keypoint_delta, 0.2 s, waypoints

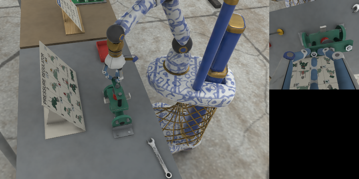R -38 841 800, 0 100 0, -42 0 -91, 23, tips 0 -20 147, 17 10 146, -17 10 146. Base. Camera 1063, 5 76 65, 100 -7 0

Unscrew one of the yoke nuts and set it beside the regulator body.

R500500500513501484487501516t500500499i500499500m500500500 B500500500
